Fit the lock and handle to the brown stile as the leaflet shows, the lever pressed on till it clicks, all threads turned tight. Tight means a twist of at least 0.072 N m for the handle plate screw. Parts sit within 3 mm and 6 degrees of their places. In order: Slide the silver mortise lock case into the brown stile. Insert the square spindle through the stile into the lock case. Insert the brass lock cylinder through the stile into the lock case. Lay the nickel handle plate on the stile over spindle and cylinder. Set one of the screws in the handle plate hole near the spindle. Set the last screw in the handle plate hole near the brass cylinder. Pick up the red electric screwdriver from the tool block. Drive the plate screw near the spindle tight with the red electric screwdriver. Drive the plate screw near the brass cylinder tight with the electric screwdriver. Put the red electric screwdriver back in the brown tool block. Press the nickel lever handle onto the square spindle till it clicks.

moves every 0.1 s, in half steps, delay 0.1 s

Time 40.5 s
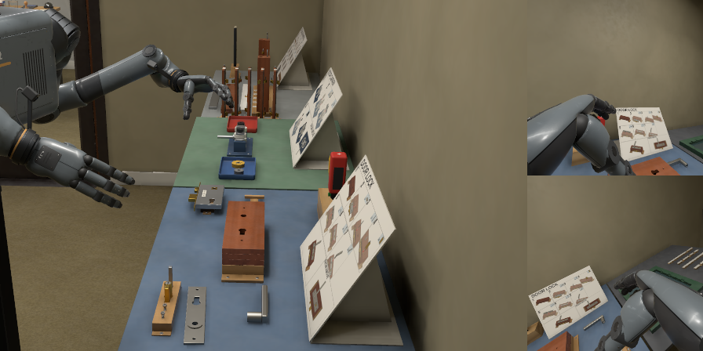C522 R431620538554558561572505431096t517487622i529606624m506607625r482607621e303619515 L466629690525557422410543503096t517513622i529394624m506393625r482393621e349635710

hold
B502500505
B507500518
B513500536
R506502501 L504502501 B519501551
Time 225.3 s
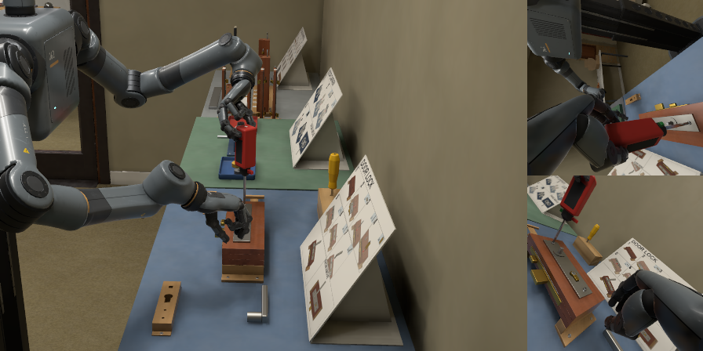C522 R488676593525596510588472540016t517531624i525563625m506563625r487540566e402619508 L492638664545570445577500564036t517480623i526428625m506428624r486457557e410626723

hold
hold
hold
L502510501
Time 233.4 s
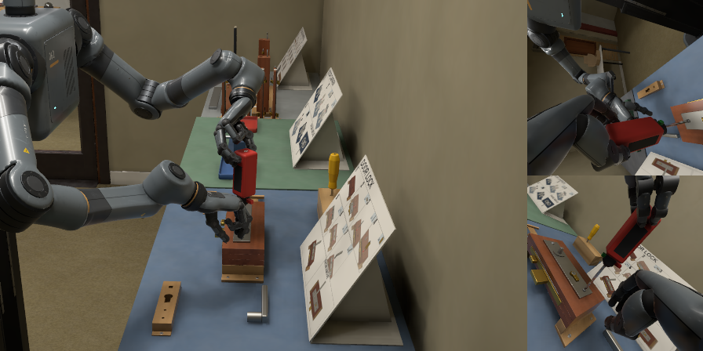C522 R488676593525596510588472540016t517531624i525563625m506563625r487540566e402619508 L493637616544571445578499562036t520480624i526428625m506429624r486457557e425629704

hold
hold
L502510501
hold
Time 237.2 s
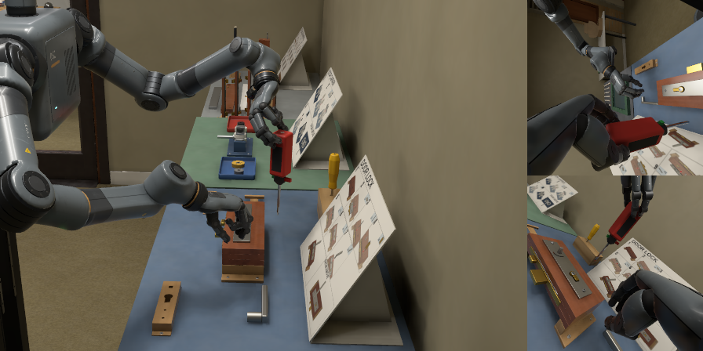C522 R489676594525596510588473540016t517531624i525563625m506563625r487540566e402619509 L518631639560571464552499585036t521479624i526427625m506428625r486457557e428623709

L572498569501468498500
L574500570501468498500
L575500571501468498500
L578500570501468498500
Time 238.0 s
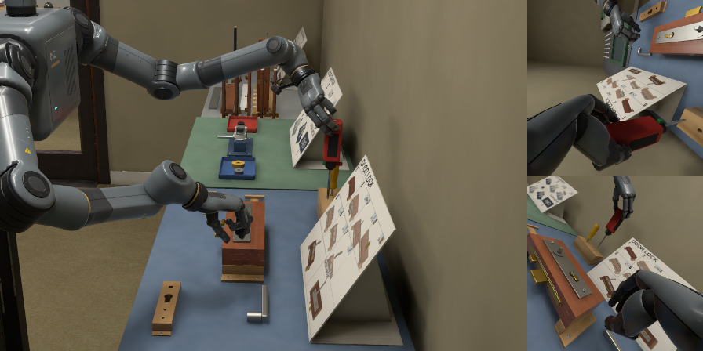C522 R488676594525596510588473540016t517531624i525563625m506563625r487540566e402619509 L552635670571571496508498600035t523480624i526427625m506429625r486457557e437615707

L516520513
L503506504
hold
hold
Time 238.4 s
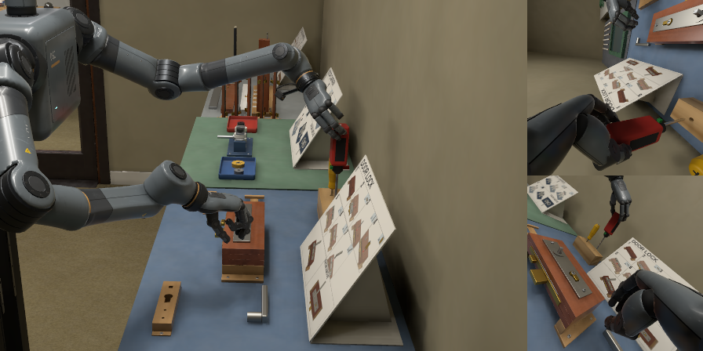C522 R488676594525596510588473540016t517531624i525563625m506563625r487540566e402619508 L553636671571570497506498600035t523480624i526427625m506429625r486457557e437615706

hold
L498498499t503464487i498519495m500515494
L499504497503504499500
L497514496507514499500
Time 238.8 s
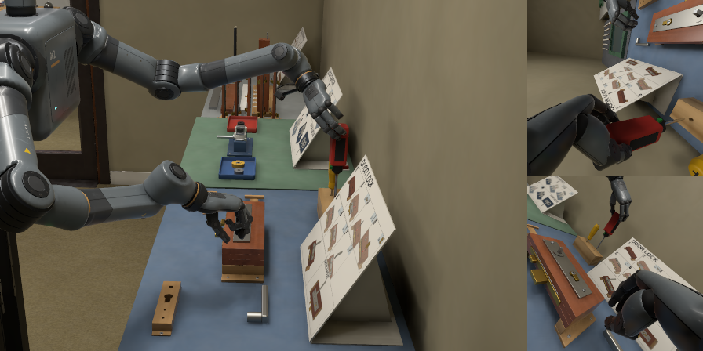C522 R488676594525596510588473540016t517531624i525563625m506563625r487540566e402619508 L553637671571570497507497600035t525479624i526427625m506429624r486457557e437615706

L497520496507516499500
L498520499
L498518499
L497520501
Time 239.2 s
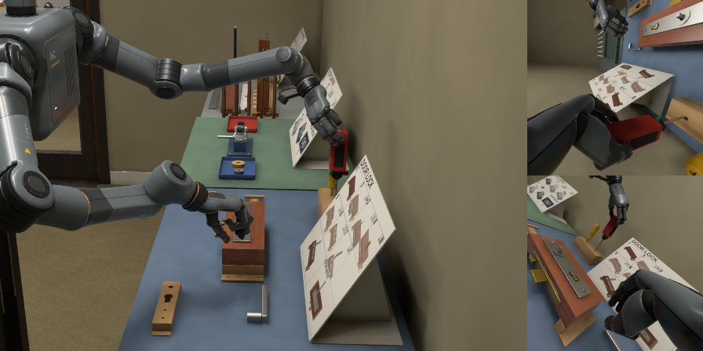C522 R488676593525596510588472540016t517531624i525563625m506563625r487540566e402619508 L553641670572569494514494599035t525479623i526426625m506429624r486457557e438614705

L499524502
L501524503t502466488m500514495
hold
hold
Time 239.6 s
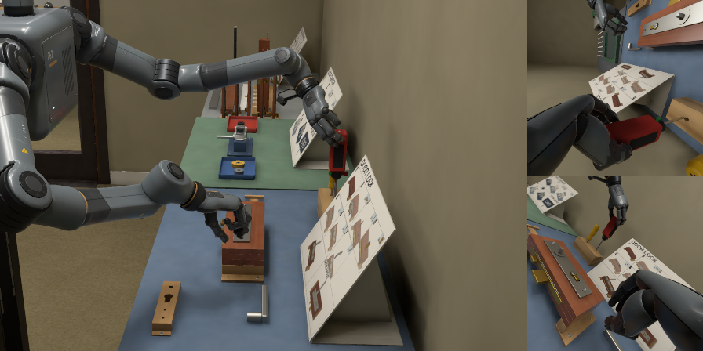C522 R488676593526596511588472540016t517531624i525563625m506563625r487540566e402619509 L553641670572569494514494599035t524480623i526427625m506429624r486457557e438614705

hold
L501508503
L501492503
L503478504
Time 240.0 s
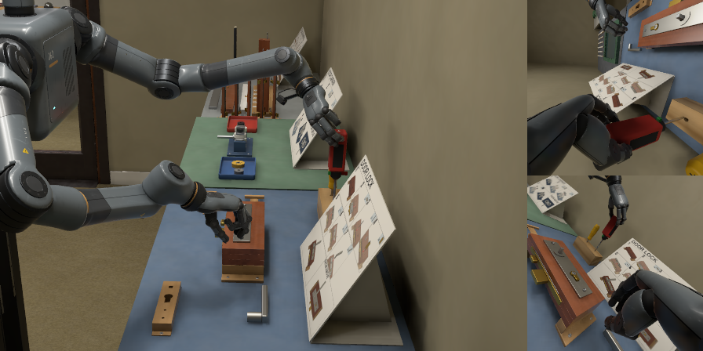C522 R488676593525596510588473540016t517531624i525563625m506563625r487540566e402619508 L553640671571570494514494599035t525479623i526427625m506430624r486457557e438614705

L502466501t501464487
L498472499
hold
hold
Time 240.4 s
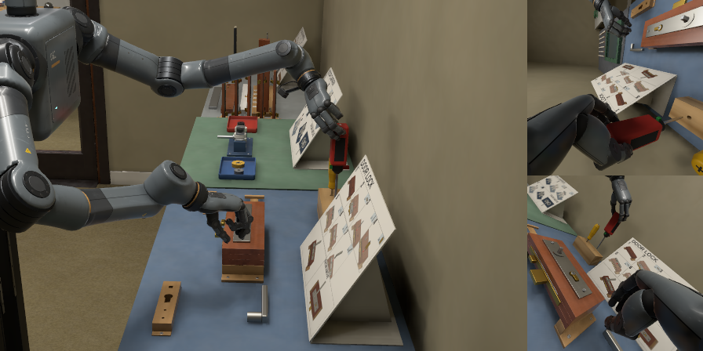C522 R488676593525596510588473540016t517531624i525563625m506563625r487540566e402619508 L553636671571570494514493599035t526479623i526426625m506430624r486457557e439612705

hold
hold
hold
L497510501503504499500
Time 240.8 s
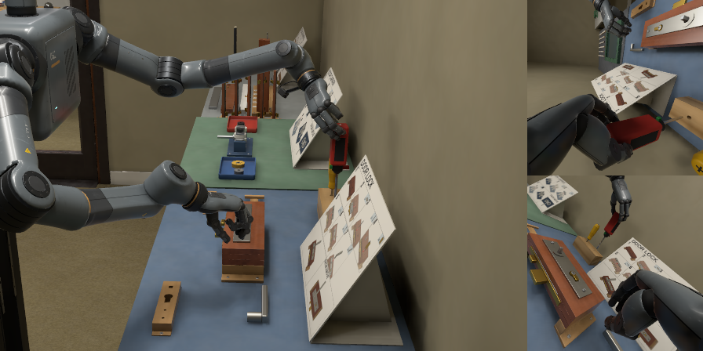C522 R488676594525596510588473540016t517531624i525563625m506563625r487540566e402619508 L554636671571570494514494599035t526479623i526426625m506430624r486457557e439612705

L497522501505508498500
L500524500505506498500
L500520500
L500518500
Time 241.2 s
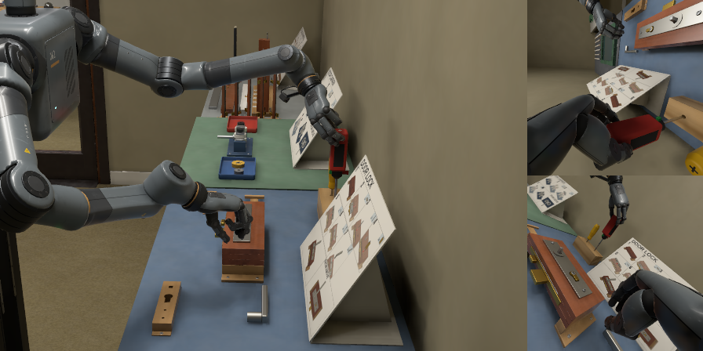C522 R488676594525596510588473540016t517531624i525563625m506563625r487540566e402619508 L554641671572570494518490598035t526479623i526426625m506430624r486457557e439613704

L497516501
L497508501
L498502499
hold
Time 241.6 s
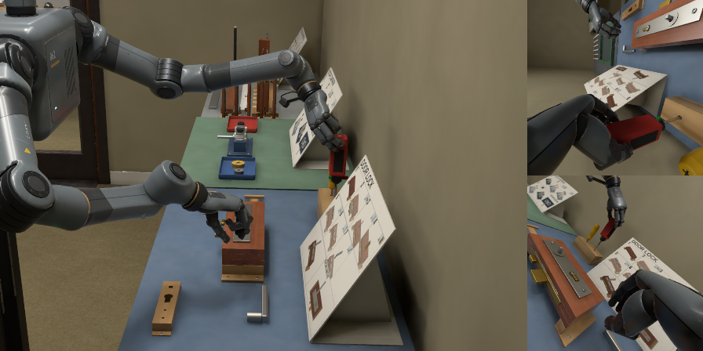C522 R488676594525596510588473540016t517531624i525563625m506563625r487540566e402619508 L554644671572570494518490598035t526479623i526426625m506430624r486457557e439614704

hold
L498518499
L498540499
L497548501
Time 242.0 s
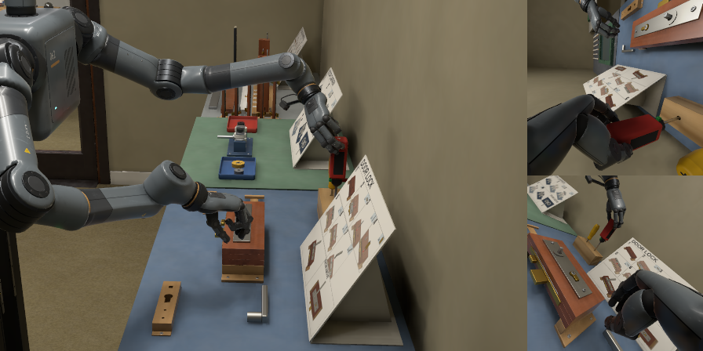C522 R488676594525596510588473540016t517531624i525563625m506563625r487540566e402619508 L554650671571570494518490598035t526479623i526426625m506430624r486457557e439615703

L499540502
L500526500
L498516499t499473492i499515497m500510497
L498506499t500490498i500505499m500503499
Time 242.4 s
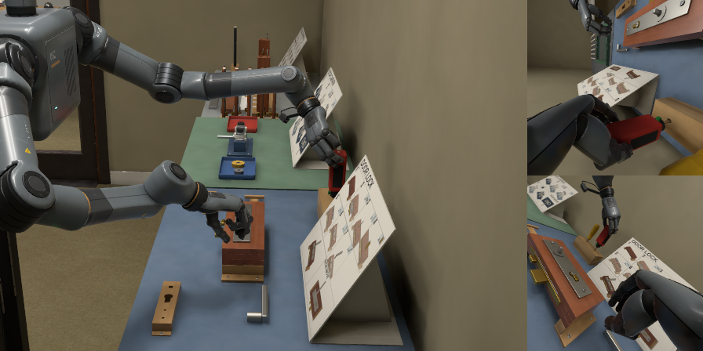C522 R488676594525596510588473540016t517531624i525563625m506563625r487540566e402619508 L554656671572570494518490598035t526479623i526426625m506430624r486457557e438616701

Lt500501500i500499500m500499500
Lt500501500i500499500
Lt500502500i500499500m500499500
Lt500502500i500498500m500498500
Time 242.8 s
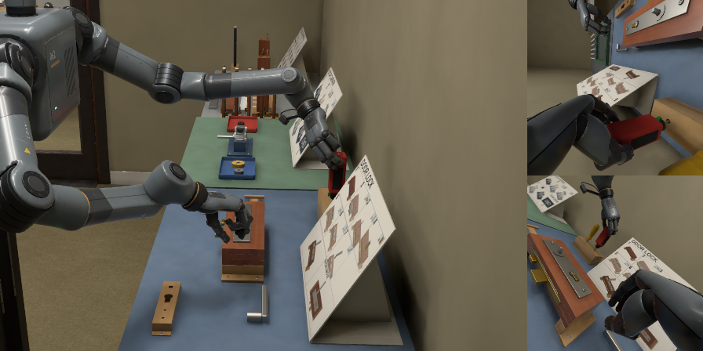C522 R488676594525596510588473540016t517531624i525563625m506563625r487540566e402619508 L554656671572570494518490598040t526482624i526424625m506427625r486457557e438616701

Lt498505500i500495500m500494500r500501501
Lt495510500i501490500m500489500r500501505
Lt493509500i501492500m500489500
Lt494506500r500501505
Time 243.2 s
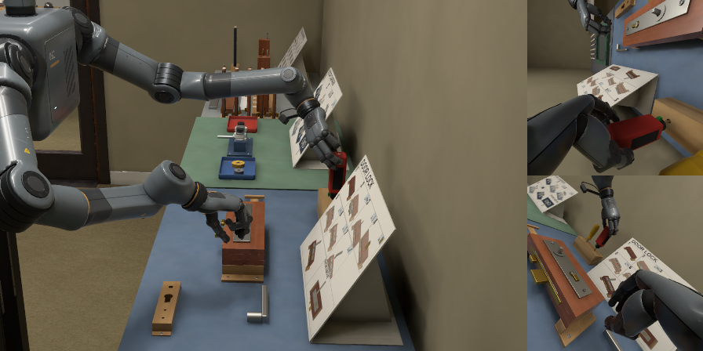C522 R488676593525596510588473540016t517531624i525563625m506563625r487540566e402619508 L554656671572570494518490598059t521491624i527415625m506417625r487458561e438616701

Lt496502500r500501505
Lt497500500
Lr500501504
hold
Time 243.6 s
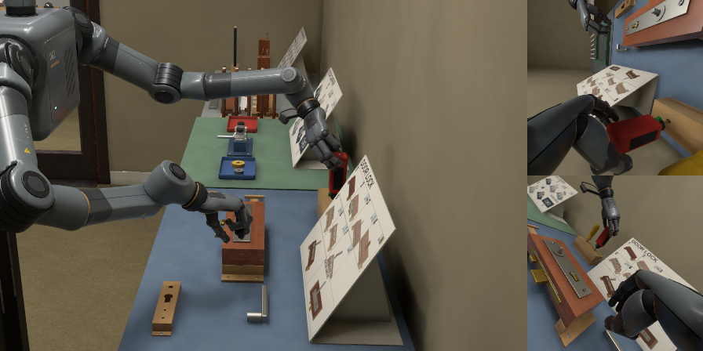C522 R488676594525596510588473540016t517531624i525563625m506563625r487540566e402619508 L554656671572570494518490598061t517492624i527414625m506415625r487460567e438616701

hold
R515514490504508505500t500498500i500502500m500502500 L500474500
R528528481510516510500 L497448496t500498500i500501500m500502500
R534534475514518512500t500496500i500503500m500503500 L492434485499500506500t500497500i500499500
R538536473516520513500t500498500 L486432467498496512500t500491500i500503500m500505500r500500498
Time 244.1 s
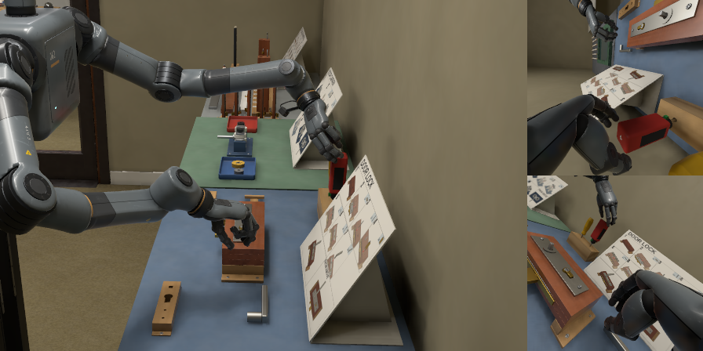C522 R494683589519597516593477527021t517528624i525565625m506565625r487540566e402621510 L552644669569572494518491598058t517490624i527415625m506416625r487460567e439615703

R538538473515522515500t500496500i500504500m500504500 L478430445496492520500t500496500r500501500
R538538473515522515500t500498500i500502500m500502500 L469436426493490526500t500496500i499506500m500505500r500500501
R539538471516522513500t500496500i500504500m500504500 L463438418492488527500t500497500i500503500m500505500r500500501
R538538473516522513500t500498500i500501500m500502500 L460446419493486530500i500504500m500505500
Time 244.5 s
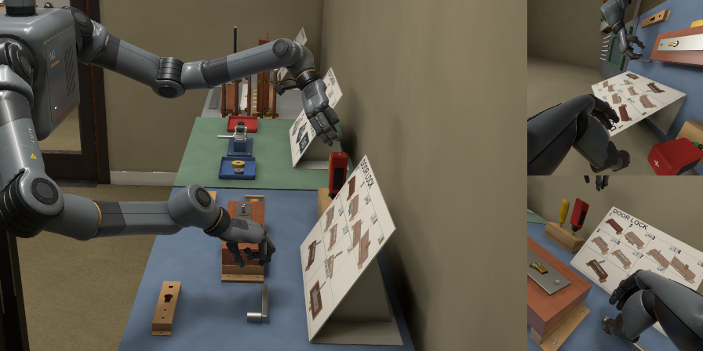C522 R501690584513596524598484511026t517525624i525568625m506568625r487540566e404625514 L546632655557582495511498599048t517485624i527419625m506422625r487460567e441612701

R534536475514520512500t500496500i500504500m500504500 L456452417494486531500t500497500i500505500
R529530480510516510500 L452460412494484531500t500496499i500504499m500503499r500500499
R518518487506510506500 L449464413494480531500t501488498i499507499m500506498r500500497
L446470416495480529500t500499500i500502500m500501500r500500499
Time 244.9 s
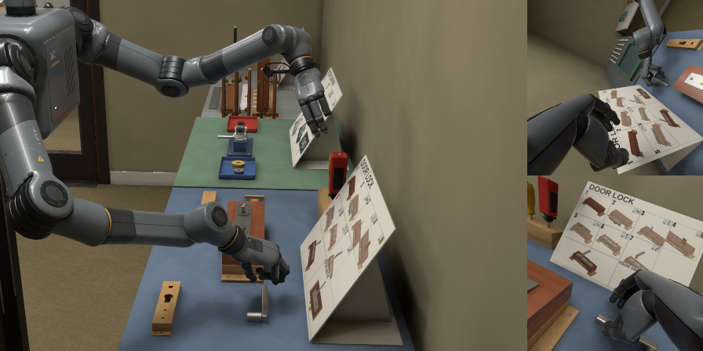C522 R507697580509595531600492498034t516522624i526572625m506572625r487540566e407627518 L535624636537593498498503600037t517479623i526425624m506426624r487460566e444610695

L443472417496478528500t500502501m500498501r500500501
L439476419498476529500
L439480424498476529500
L439484424497474526500
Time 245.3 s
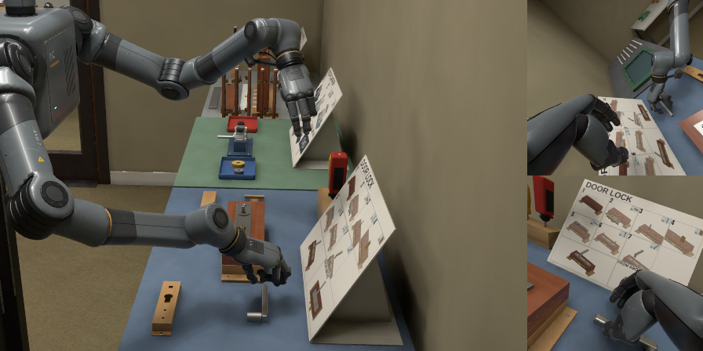C522 R507697580509595531600491498034t516522624i526572625m506572625r487540566e407627518 L521618618516599501480502598039t517481624i526425625m506425625r487460567e446611688

L438492425497472523500t500501500
L434502428497472521500
L433514431497470521500
L434522437496470520500
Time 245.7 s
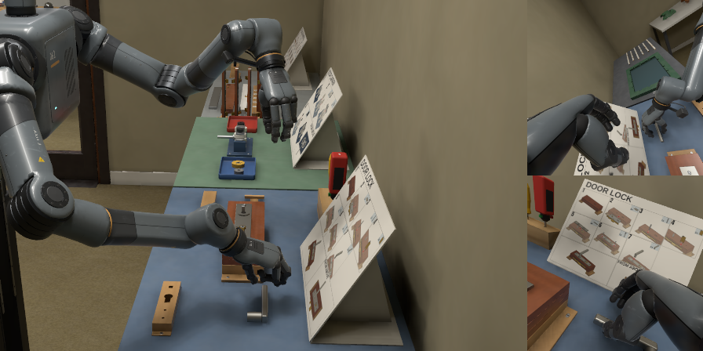C522 R507697580509595531600491498034t516522624i526572625m506572625r487540566e407627518 L506619602499600501459499591040t517481624i526425625m506425625r487460567e445615680

L441526445496474516500
L453524456497480514500
L474514477498488508500
L490504493
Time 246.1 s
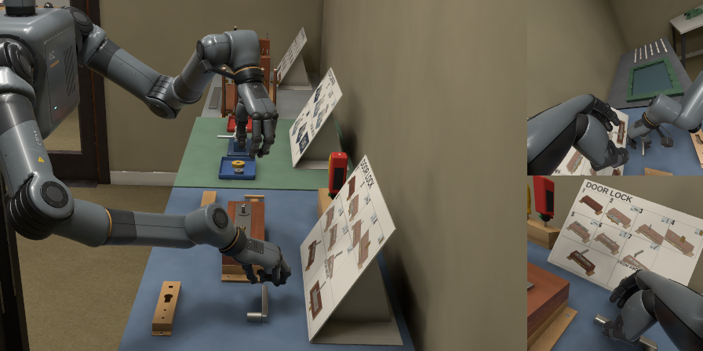C522 R507697580509595531600491498034t516522624i526572625m506572625r487540566e407627518 L495623593489599497445496583040t517481624i526425625m506425625r487460567e441620676

hold
hold
hold
hold
R498518499498498499500e503502504 L500500500
